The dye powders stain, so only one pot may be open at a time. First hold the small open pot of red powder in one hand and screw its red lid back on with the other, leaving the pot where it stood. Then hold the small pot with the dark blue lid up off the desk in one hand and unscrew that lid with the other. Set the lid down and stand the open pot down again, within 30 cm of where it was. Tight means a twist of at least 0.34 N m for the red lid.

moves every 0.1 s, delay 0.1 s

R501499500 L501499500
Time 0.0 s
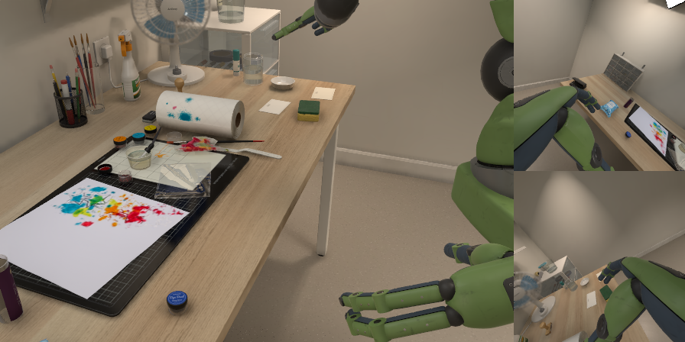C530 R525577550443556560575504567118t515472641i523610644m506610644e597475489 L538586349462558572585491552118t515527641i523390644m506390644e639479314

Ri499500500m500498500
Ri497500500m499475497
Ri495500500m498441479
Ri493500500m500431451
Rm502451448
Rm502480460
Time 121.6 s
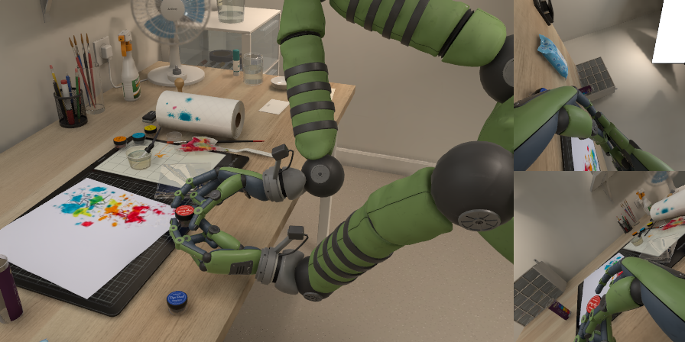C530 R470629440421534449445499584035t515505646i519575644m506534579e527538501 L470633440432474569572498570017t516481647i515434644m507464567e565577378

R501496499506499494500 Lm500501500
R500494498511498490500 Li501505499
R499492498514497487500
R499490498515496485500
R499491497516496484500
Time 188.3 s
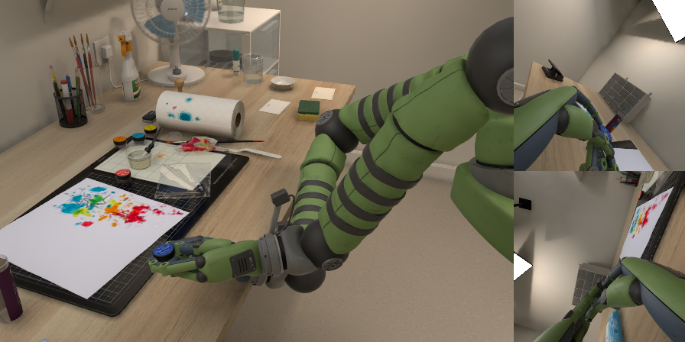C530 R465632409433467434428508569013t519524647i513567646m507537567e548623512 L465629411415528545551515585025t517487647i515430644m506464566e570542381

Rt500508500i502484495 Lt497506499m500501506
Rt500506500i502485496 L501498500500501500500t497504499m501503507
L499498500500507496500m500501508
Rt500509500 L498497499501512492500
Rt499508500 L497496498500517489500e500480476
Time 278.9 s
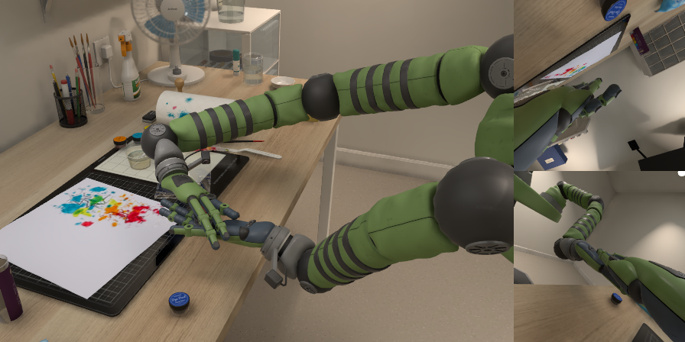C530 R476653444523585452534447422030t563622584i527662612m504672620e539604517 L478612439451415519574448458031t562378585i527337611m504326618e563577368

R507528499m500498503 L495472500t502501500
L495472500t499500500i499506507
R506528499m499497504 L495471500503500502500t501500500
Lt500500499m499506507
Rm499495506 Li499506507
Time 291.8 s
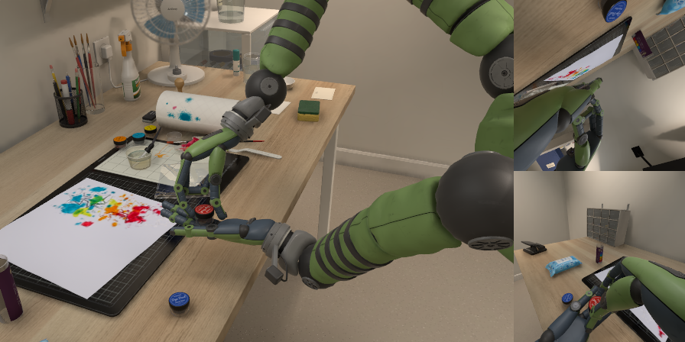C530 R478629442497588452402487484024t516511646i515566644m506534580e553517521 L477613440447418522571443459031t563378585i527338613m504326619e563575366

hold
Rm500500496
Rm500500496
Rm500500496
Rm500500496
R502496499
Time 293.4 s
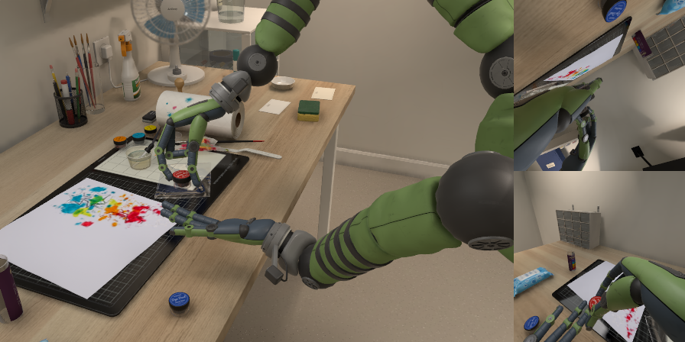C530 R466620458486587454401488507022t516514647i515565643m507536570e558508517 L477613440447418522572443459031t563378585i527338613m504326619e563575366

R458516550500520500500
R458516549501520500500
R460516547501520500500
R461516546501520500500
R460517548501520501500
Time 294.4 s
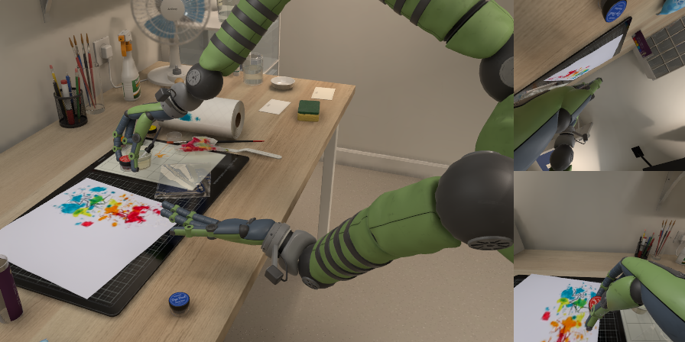C530 R428636501462588470422488561022t516514647i515565643m506536569e539522508 L477613440447418522571443459031t563378585i527338613m504326619e563574366

R487524527500506501500
R492527524
R495526521
R497522517
R499517513
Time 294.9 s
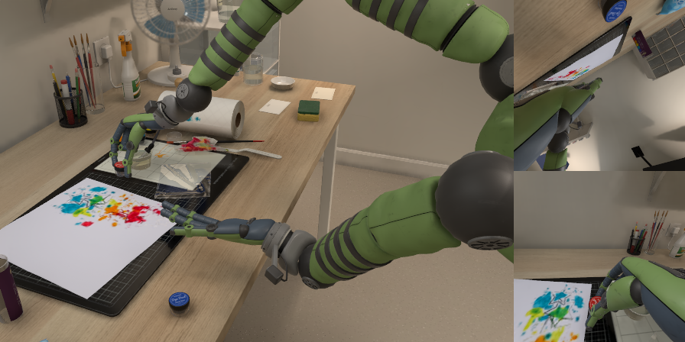C530 R423646513460587472427488567022t516514647i515565643m506536569e533534509 L477613440447418522571443459031t563378585i527338613m504326619e563574366

R499510508
hold
hold
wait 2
R502501499
R502503499
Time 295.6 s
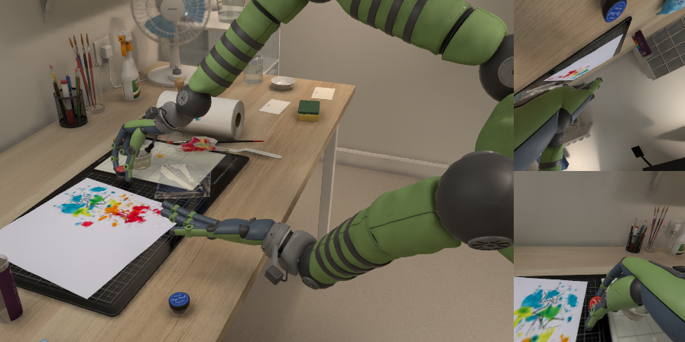C530 R422650516460587472427487567022t516514647i515565643m506536569e533539512 L477613440447418522572443459031t563378585i527338613m504326619e563574366

R503505498
R502505498t499506500i501493498m500500498
Rt500502500i501498499m500500499
Rt500499500i500501500m500499500
Rt500499500i500501500m500499500
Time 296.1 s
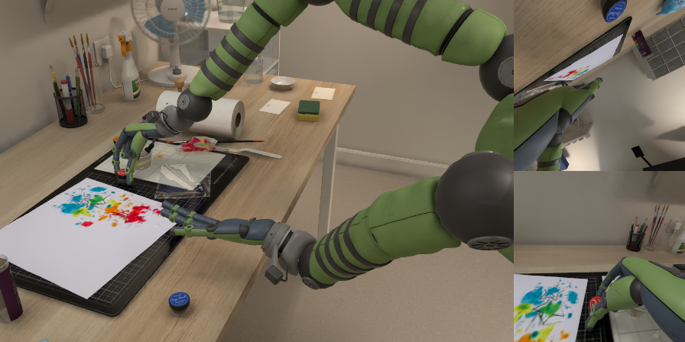C530 R422653515460587472427487567023t516513646i515565644m506536568e532541512 L477613440447418522572443459031t563378585i527338613m504326619e563574366

Rt500498500i500501500
Rt500498500i500502500
Rt500495500i500506500m500500502
Rt499496500m500501504
Rt499498500m500501505
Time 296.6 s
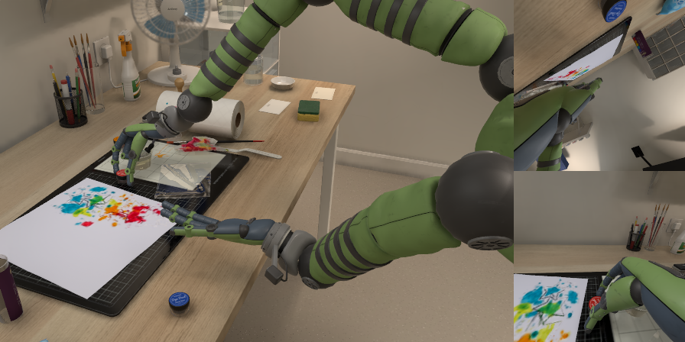C530 R422653515460587472427487567028t516510646i515569644m506535569e532541512 L477613440447418522572443459031t563378585i527338613m504326619e563574366

Rm500498508
Rm500497508
hold
Rm500500503
Rm500500502
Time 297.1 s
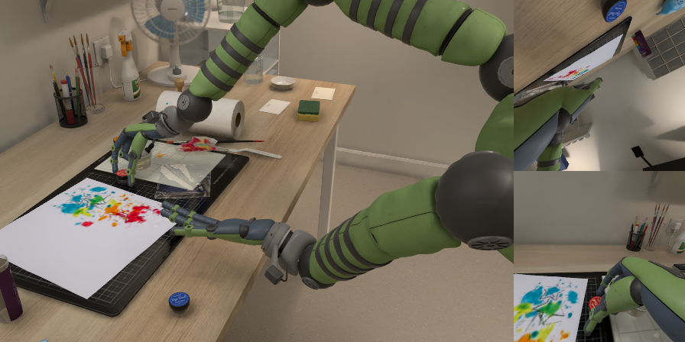C530 R422653515460587472427487567031t516507646i515573644m506534579e532541512 L477613440447418522572443459031t563378585i527338613m504326619e563574366

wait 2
R503495501
R505490502
R508478505
R511466505
R514456499500502500500
R516453489500503500500
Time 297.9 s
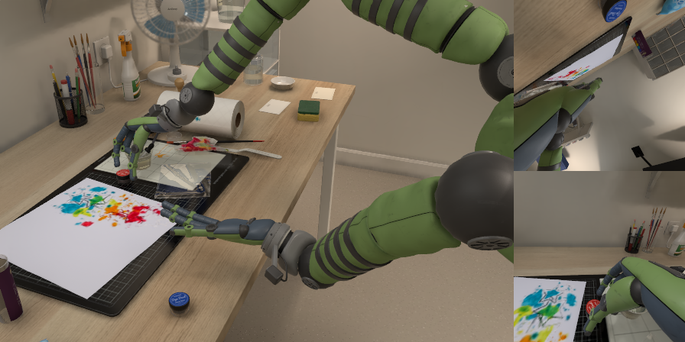C530 R424647516460587473427487567031t516507646i515573644m506534579e534536513 L477613440447418522572443459031t563378585i527338613m504326619e563574366

R516456470500506500500
R517462455501508500500
R517467442500511499500
R518469438501512499500e500462448
R519471436500512499500
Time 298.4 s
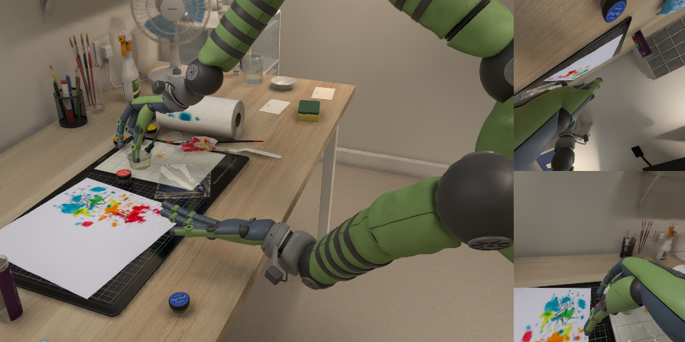C530 R430631504457587476433487573031t516507646i515573644m506534579e537516500 L477613440447418522572443459031t563378585i527338613m504326619e563575366

R521474435501512499500
R523480434500513499500
R524486432500513500500
R526492432500513500500
R527494431501513500500
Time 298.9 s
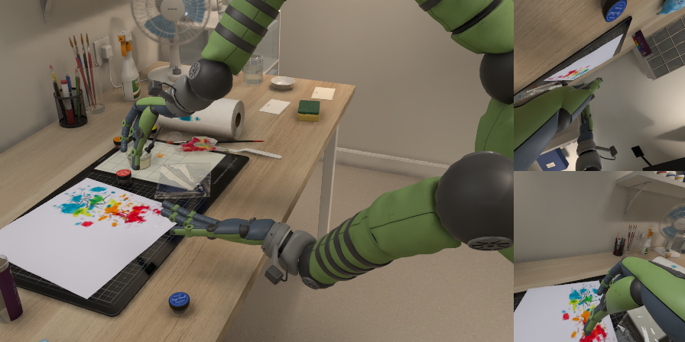C530 R438621478454587484447487584031t516507646i515573644m506534579e539504482 L477613440447418522572443459031t563378585i527338613m504326619e563575366

R527495431501514499500
R527496431501514499500
R527496431500513499500
R528497432500513500500e491508462
R529500434500512500500 Le501497503
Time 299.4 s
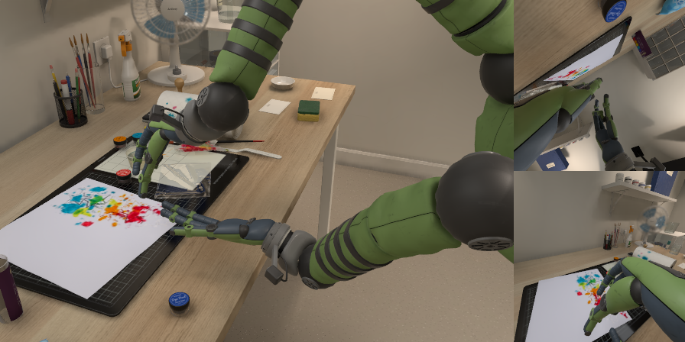C530 R449619450452587494465487593031t516507646i515573644m506534579e537503465 L477613440447418522572443459031t563378585i527338613m504326619e563575366

R530505437500511500500
R531511441500509500500
R532517446500507500500
R532523451500505500500
R530526457500504500500
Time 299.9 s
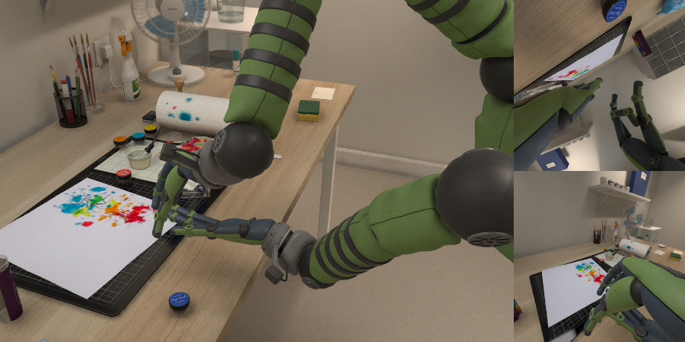C530 R461622424451587501479487597031t516507646i515573644m506534579e533508449 L477613440447418522572443459031t563378585i527338613m504326619e563574367

R524531468
R518536479
R512540490
R509540496
R506532499
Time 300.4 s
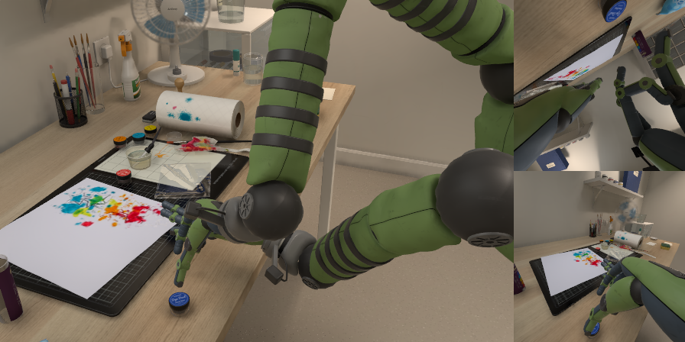C530 R470634412451587503483487598031t516507646i515573644m506534579e529517436 L477613440447418522572443459031t563378585i527338613m504326619e563574367

R504523499500500500500
R503512499
hold
hold
hold
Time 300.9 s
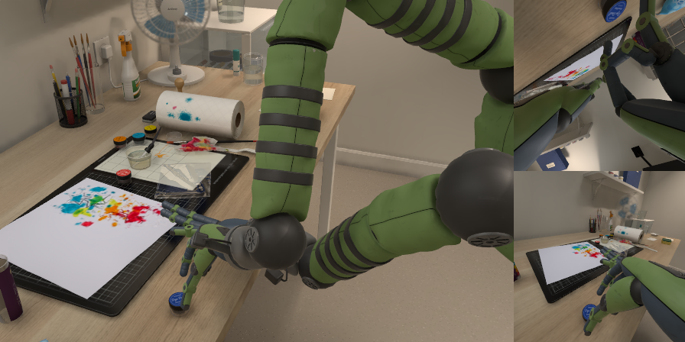C530 R471646411452587503483487598031t516507646i515573644m506534579e526524433 L477613440447418522572443459031t563378585i527338613m504326619e563574367

R500502499
R499505498
R498511498
R496515497
R495517498
R494516498
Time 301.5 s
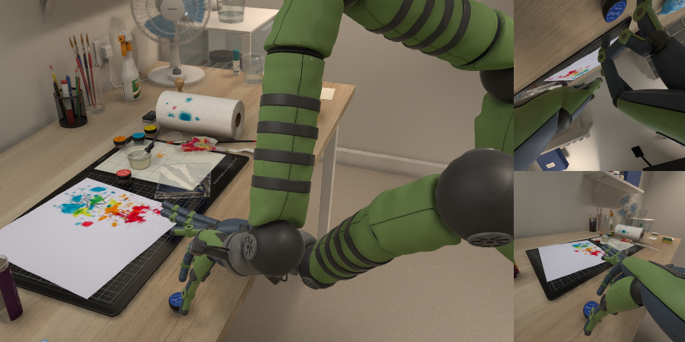C530 R471649411452588503483487598031t516507646i515573644m506534579e525527432 L477613440447418522572443459031t563378585i527338613m504326619e563574367

R496512499
R497508499i500497500
Rt499503500i500495500
R500500500500501500500
Rt499503500i500495500
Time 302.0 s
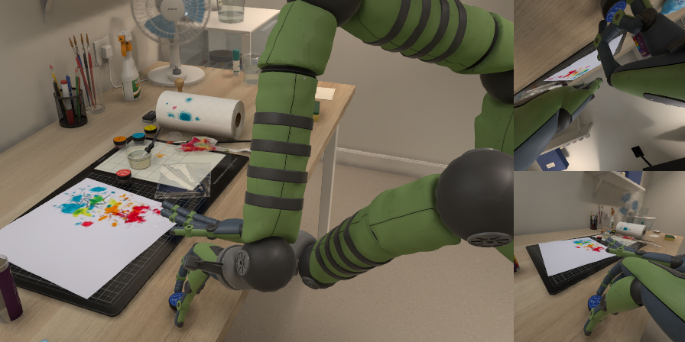C530 R468654410452588503483487598030t516508646i515571644m506534579e524532430 L477613440447418522572443459031t563378585i527338613m504326619e563574367

Rt499504500i500495500
R501499499i500495500
Rt499504500i500495500
Rt499502500i500498499
Rt499505501i500495498m501499499
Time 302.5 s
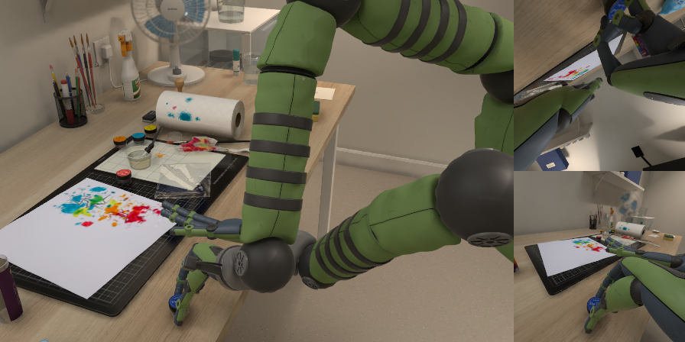C530 R468654410452588504484487598024t516510646i515564644m506535580e524532430 L477613440447418522572443459031t563378585i527338613m504326619e563574367

Rt499509501i501492497m501500496
R501499500t499510501
Ri501491498m500500496
Rt499509501m500500496
Rm500500496
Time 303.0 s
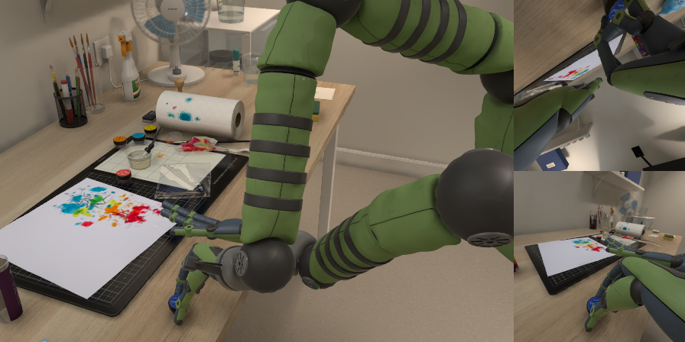C530 R468654410452588503484487598022t516512647i515564644m506535577e524532430 L477613440447418522572443459031t563378585i527338613m504326619e563574367

Rm500500496
R501496500
R501492500500499500500i501490497m500500496
R501483500500496500500
R501473500500493500500m501500496
R502464502500488500500e510469519
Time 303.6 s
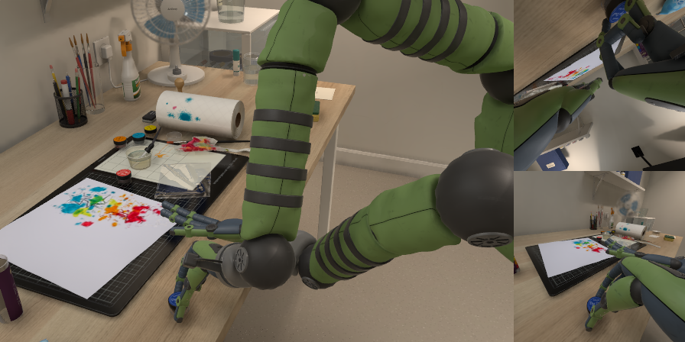C530 R468653410452588503482487598022t515513647i515564644m506536572e524530431 L477613440447418522572443459031t563378585i527338613m504326619e563574367

R502460503500483500500m501501496
R502458504500479500500
R502457505500477500500
R502458506500476500500m500500497
R502459507500476500500
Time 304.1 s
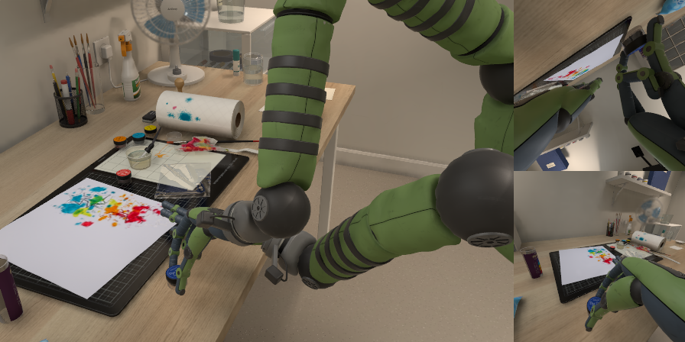C530 R469637411453588491460487591023t515513647i515564644m507537569e530515440 L477613440447418522572443459031t563378585i527338613m504326619e563574367

R502464510500476501500
R503471515500476501500
R505480522500475500500
R507487528500475500500
R508492531499475500500
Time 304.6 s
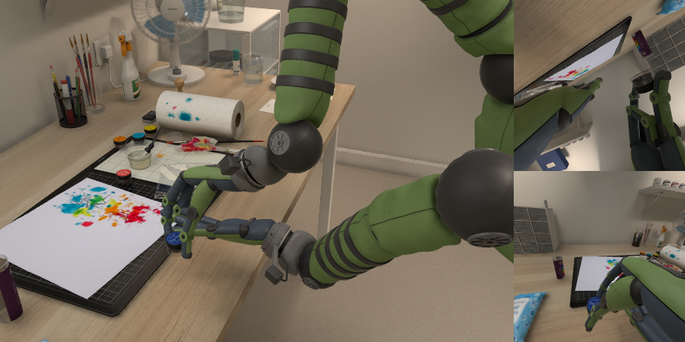C530 R469623415458587476431487571023t515513647i515564644m507537568e539500456 L477613440447418522572443459031t563378585i527338613m504326619e563574367

R508494532499476500500
R508494532499476500500
R508494532500475500500
R508494531500475500500
R507495531500475500500
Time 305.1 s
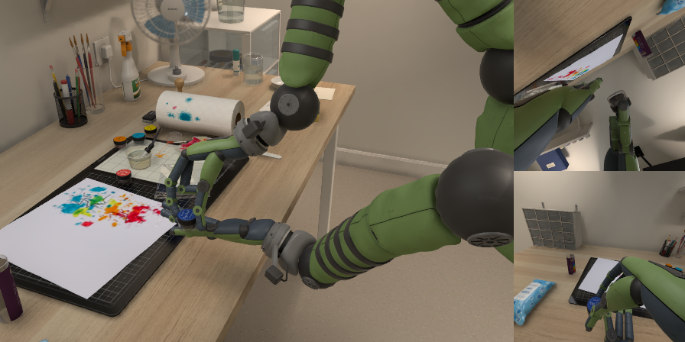C530 R473621428469587462410487543023t515513647i515564644m507537568e546495474 L477613440447418522572443459031t563378585i527338613m504326619e563574367

R506497529500475500500
R505501526500476500500
R505507521500477500500
R504513516500478500500
R503515512500481500500
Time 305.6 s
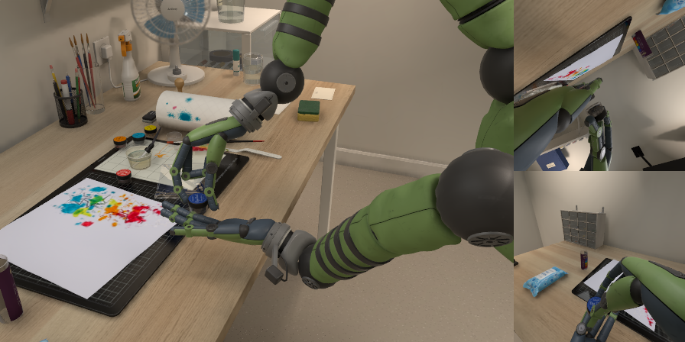C530 R476621439485588454401487509023t515513647i515564644m507537567e552496492 L477613440447418522572443459031t563378585i527338613m504326619e563574367

R502513508499485500500
R501508505499490501500
hold
hold
hold
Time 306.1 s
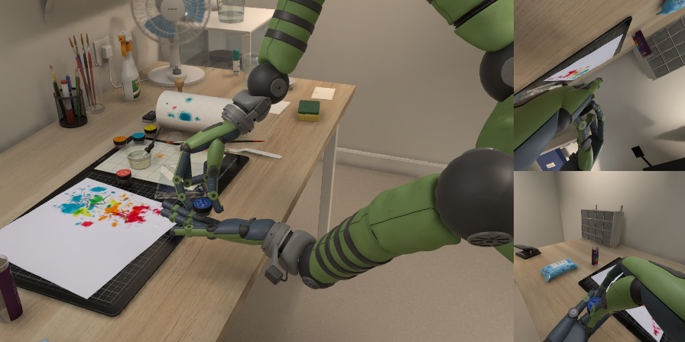C530 R477626443494587452401487489023t515513647i515564644m507537567e550504503 L477613440447418522571443459031t563378585i527338613m504326619e563574367

hold
Rt501507500
hold
R501501499
R502503498
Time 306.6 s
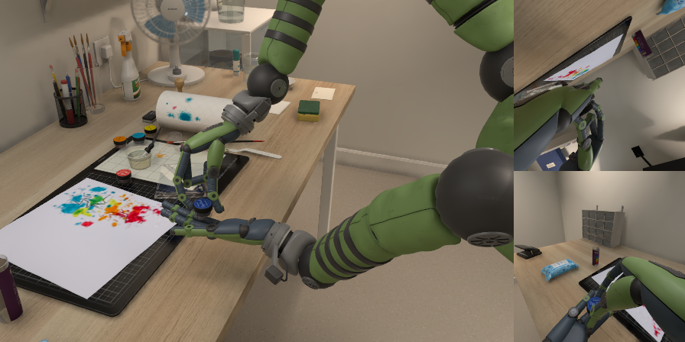C530 R477626443494587452402487489023t516512646i515564644m507537567e550504504 L477613440447418522572443459031t563378585i527338613m504326619e563574367

R502506498
R502507498
R502506499
R501503500t499506501i500493498
Rt500502500i500498499
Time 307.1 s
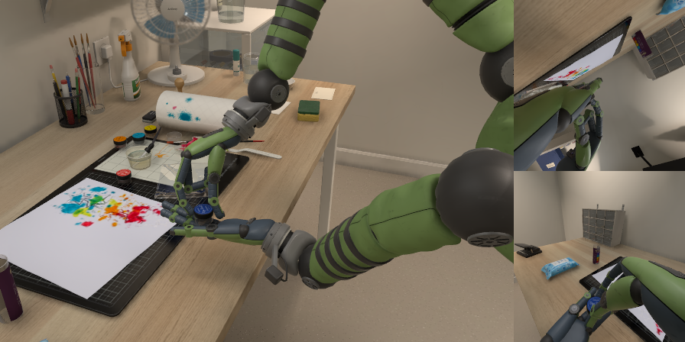C530 R477629442494587452402487489023t516512646i515564644m507537567e549506503 L477613440447418522572443459031t563378585i527338613m504326619e563574367

Rt500499500i500501500m500500499
Rt500499500m500500499
Rt500498500i500501500m500500501
Rt500497500i500502500m500500501
Rt500497500i500503500m500500501
